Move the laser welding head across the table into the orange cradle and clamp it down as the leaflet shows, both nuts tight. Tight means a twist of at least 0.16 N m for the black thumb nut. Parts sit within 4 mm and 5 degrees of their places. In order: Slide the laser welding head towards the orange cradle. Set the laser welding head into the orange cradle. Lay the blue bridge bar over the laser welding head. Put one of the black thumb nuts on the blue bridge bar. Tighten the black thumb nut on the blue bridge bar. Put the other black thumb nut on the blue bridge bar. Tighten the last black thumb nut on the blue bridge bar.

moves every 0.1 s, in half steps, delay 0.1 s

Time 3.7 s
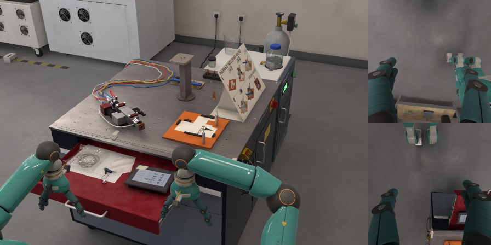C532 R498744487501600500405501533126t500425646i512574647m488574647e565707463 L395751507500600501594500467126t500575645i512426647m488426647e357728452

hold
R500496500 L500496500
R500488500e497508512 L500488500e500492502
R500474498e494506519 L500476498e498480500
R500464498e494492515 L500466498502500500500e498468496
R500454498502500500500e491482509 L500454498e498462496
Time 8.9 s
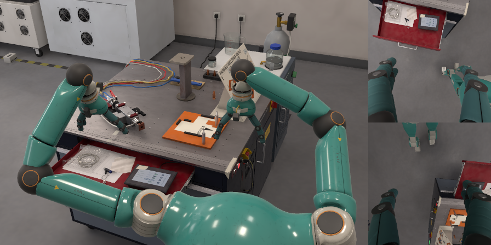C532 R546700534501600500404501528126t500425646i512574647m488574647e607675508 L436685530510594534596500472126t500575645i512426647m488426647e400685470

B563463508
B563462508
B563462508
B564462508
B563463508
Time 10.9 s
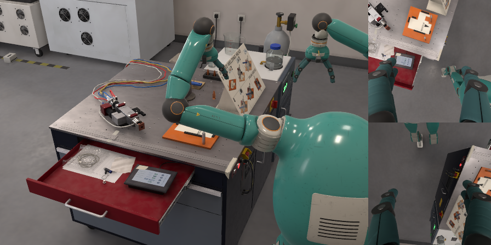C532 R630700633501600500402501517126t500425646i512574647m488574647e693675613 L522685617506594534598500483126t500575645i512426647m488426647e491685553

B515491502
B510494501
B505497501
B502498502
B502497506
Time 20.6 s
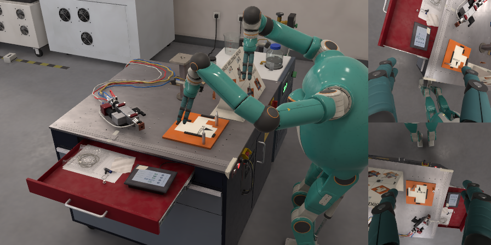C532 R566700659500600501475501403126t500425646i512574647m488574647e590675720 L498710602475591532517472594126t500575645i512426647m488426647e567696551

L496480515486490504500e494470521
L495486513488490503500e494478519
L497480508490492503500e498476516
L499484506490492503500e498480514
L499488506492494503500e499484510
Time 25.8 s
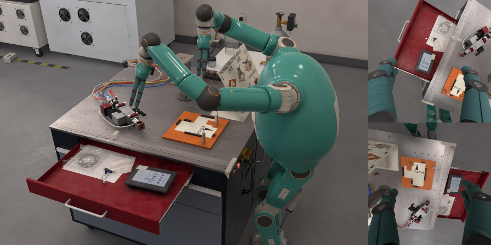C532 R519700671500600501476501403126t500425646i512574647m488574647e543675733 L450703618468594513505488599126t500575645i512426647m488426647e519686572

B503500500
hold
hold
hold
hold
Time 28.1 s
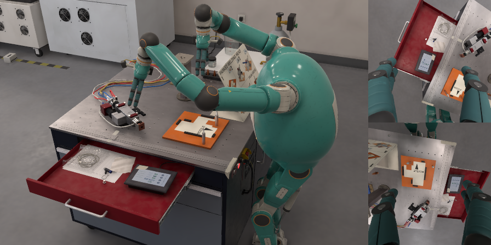C532 R518700671500600501476501403126t500425646i512574647m488574647e542675733 L449703618468594513505488599126t500575645i512426647m488426647e518686572

R487506524498530498500e513480529 L496524533500510504500t500488500i500512500m500512500
R478510539498548498500t500502500i500499500m500499500e523472542 L494538551501516506500t500488500i500512500m500512500
R473512551496564498500t500506502i500496501m500496501e534460553 L493546567503520510500t500490500i500511500m500511500
R470514558496574498500t500501500i500499500m500499500e540456552 L492556577503524510500t500493500i500511500m500511500
R468518560496578496500t500505501i500495501m500495501e527478545 L491562580501524510500t500495500i500511500m500511500
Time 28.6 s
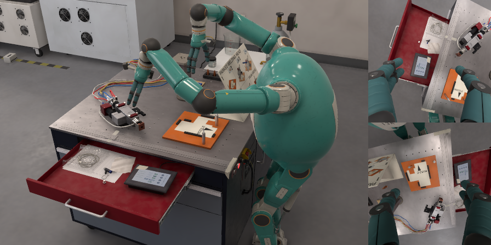C532 R513703680500600499439499421121t500431647i512569647m488569647e547668741 L447712630465592518518488598104t500561646i512440647m488440647e516690573

R466514560496576496500t500510502i500492502m500492502e519498544 L489558580503524512500t500495500i500511500m500511500
R466518560496576498500t500498499i500501499m500501499e515506543 L489564580503526512500t500494500i500511500m500511500
R468516560496578498500i500503499m500503499e517504540 L489560582503526512500t500493500i500511500m500511500
R468516560496578498500e516506538 L493560581503524510500t500492500i500511500m500511500
R468518560496576500500e516506536 L491562580501524510500t500491500i500505500m500505500
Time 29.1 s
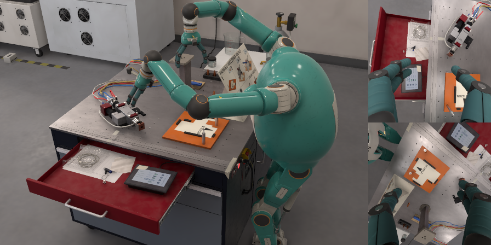C532 R505707697500600494402499483118t500432646i512567647m488567647e553666753 L444728653461587529542489590079t500552646i512457647m488457647e512700580

R468516560496576500500e518500532 L489558580501526512500t500491500i500505500m500505500
R468516560496578500500 L491560581503526512500t500491500i500504500m500504500
R468516560496578500500 L491560580503524512500t500491500
R468516560498578502500 L489556582503524512500t500499499i500505499m500505499
R468516558498576502500 L491560580503526512500t500491498i500510498m500510498
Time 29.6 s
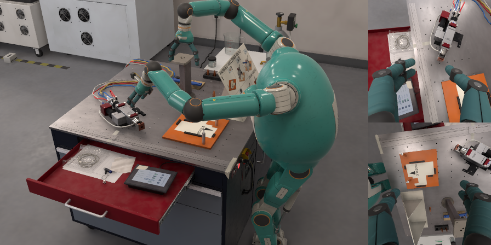C532 R496712713494600493415499553121t500430645i512568647m488568647e557668762 L442744675460583540562493578059t500540646i512464647m488464647e508710592

R468516560498576502500 L491562580503526512500t500497500i500502500m500502500
R468516560496578504500 L491562578503524512500t500498500i500497500m500497500
R468518558498578504500 L492562571503522510500i500495501m500495501
R468518558498576504500 L493562561501518508500t500501500
R468516558498576504500 L493562545501514508500
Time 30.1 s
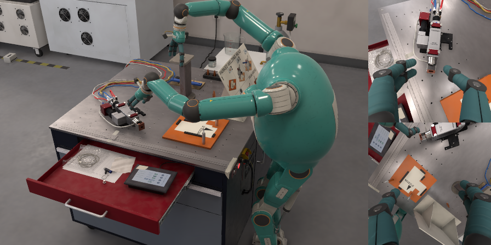C532 R487717730487599498472499596121t500430645i512568647m488568647e560669767 L439761696463578550579498562054t500537645i512465646m488465646e507720607

R470516558498576504500 L495562531503510506500
R471514549498568504500 L498556516
R476512541500558504500e495498492 L501544506
R483508530500542502500 L500526500
R488504519500526502500 L500510498
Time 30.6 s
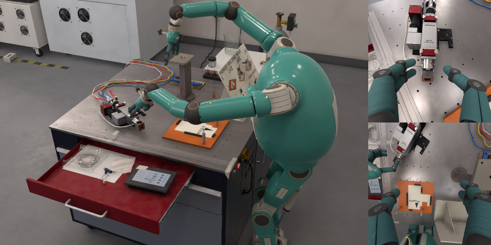C532 R480720744484599506534499594121t500430645i512568647m488568647e559671767 L438776702464577553582500557055t500537645i512465647m488465647e509728615

R495506511500514500500
hold
R500500500 L500500500
hold
L500504500t500496500i500503500m500503500
L500516500t500494499i500505499m500505499
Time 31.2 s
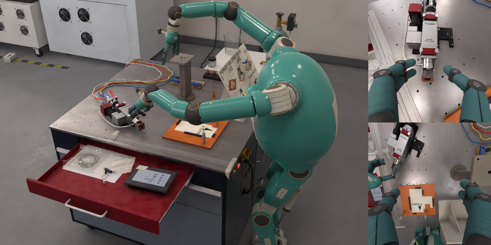C532 R479721746485599507542500591121t500430645i512568647m488568647e558671766 L438776702463577553582500557055t500537645i512465647m488465647e509728615

L500534498t500497500i500503500m500503500
L500548498t500493499i500506499m500506499
L500556498t500500501i500500501m500500501
L500550500
L500542498
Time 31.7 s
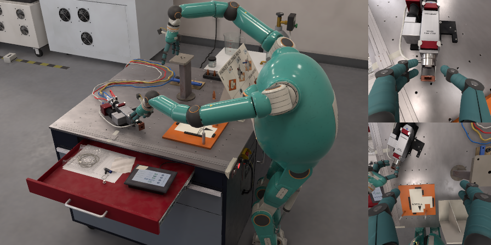C532 R479721745485599507542500591121t500430645i512568647m488568647e558671766 L438786702463577553582500557043t500530645i512470646m488470646e510733617

L500534500i500499500m500499500
L500532500498500500500
L500522500
hold
L500502500
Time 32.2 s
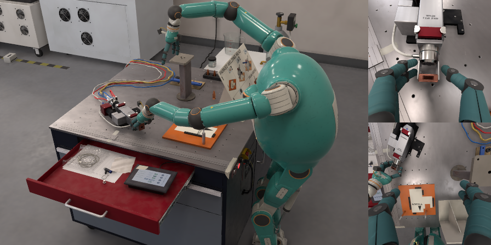C532 R479721746485599507542500591121t500430645i512568647m488568647e558671766 L438795701463577552582500557047t500532646i512468647m488468647e512737620

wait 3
Lt500491500i500509500m500509500
Lt500487500i500512500m500512500
Li500512500m500512500
Lt500499499i500502499m500501499
Lt500491496i500508497m500506497
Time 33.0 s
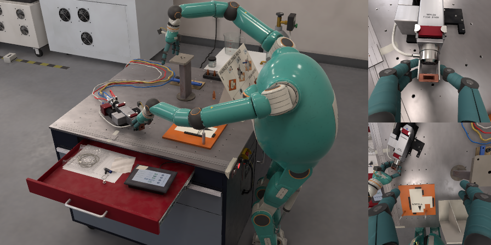C532 R479721745485599507542500591121t500430645i512568647m488568647e558671766 L438796701463577552582500557034t500525647i512473648m488474648e512737620

Lt500482491i500515494m500514494
Lt500478490i500518494m500517494
Lt500477490i500521493m500520493
Lm500520494
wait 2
L504484500
R498502498 L510468501498498498500
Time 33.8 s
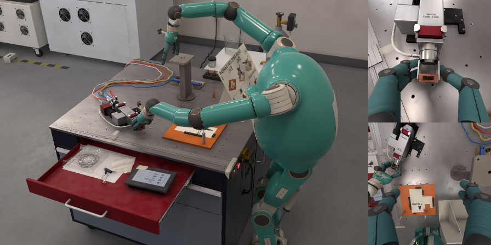C532 R479721745485599507542500591121t500430645i512568647m488568647e558671766 L438796701463577552582500558031t500523645i512474646m488475646e512737620

R491510493500500502500 L523454506493494495500
R482522486500500504500 L541448508487488489500
R470540479499502506500 L559456508485484490500
R459552474499502508500 L571458506489480491500
R455558471499502508500 L577470504493480495500
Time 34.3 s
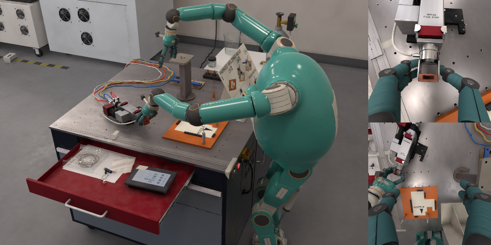C532 R474726743482598507543501590121t500430645i512568647m488568647e555673764 L447788703465584542577501564031t500523645i512475646m488475647e510731618

R454558469499502510500 L579480501498482498500e500504478
R452558469499502510500 L583490501500482498500e502514482
R452558469499502510500 L583492501500482500500e500510486
R453560471501502510500 L583492501500484500500e501508492
R455558471501504510500 L581492501500484500500e502508498
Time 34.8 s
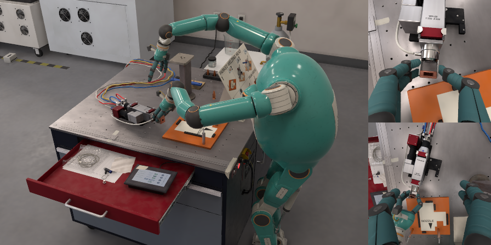C532 R461742735474596507544506590121t500430645i512568647m488568647e546683756 L468785704460586533564501577031t500523645i512475646m488475647e510731613

R455560471499504508500 L581490501502484500500e504508504
R457564473499502508500 L583494501500484500500e505512509
R461564476499500508500 L581494503500486500500e506512517
R470566479501502508500 L581494503500486500500e506514521
R478564486501502506500 L579492503500486500500e507512523
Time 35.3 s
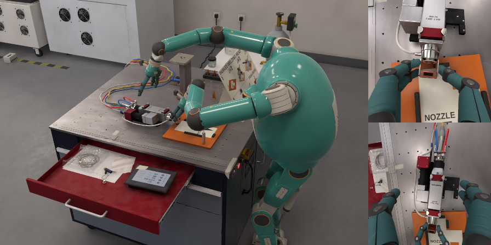C532 R448759728468594507545509589121t500430645i512568647m488568647e539695745 L488785705456586527553500585031t500523645i512475646m488475647e511735615

R489564491 L575494502500488500500e507512525
R496554496 L559494502500490500500e506510521
R500540498 L540494500e504506516
R500520500 L520492500500496500500e503502508
R504512500 Le500500504
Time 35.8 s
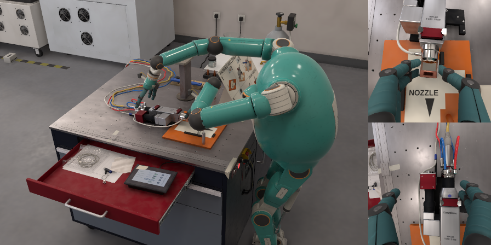C532 R445774726466594507545510589121t500430645i512568647m488568647e536705740 L504785705453586523544500590031t500523645i512475646m488475647e513738620

Lt500478491i500519494m500521492
hold
hold
hold
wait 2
R504494498
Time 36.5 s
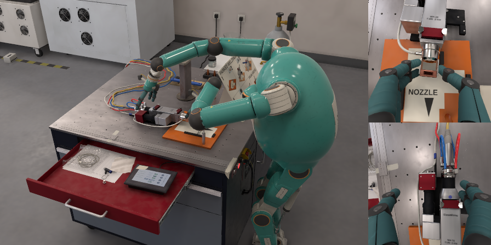C532 R445776726466594507545510589121t500430645i512568647m488568647e536706740 L504785705453586522543500590031t500523645i512475647m488475647e513738621

hold
hold
hold
L510498499500500500500
L508502499502500502500
L506504497502500504500
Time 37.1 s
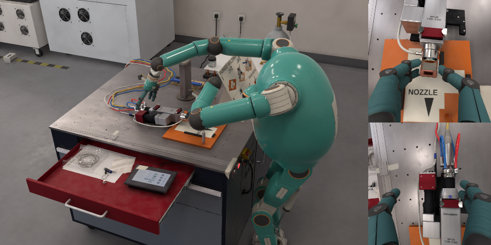C532 R445775726466594507545510589121t500430645i512568647m488568647e536706740 L504785706453585522543500590031t500523645i512475647m488475647e513738621

L504502498
R502498500 L504500498500500502500
L502506498t500483494i500514496m500516495
Lt500494499i500505499m500505499
Lt500501500i500499500m500499500
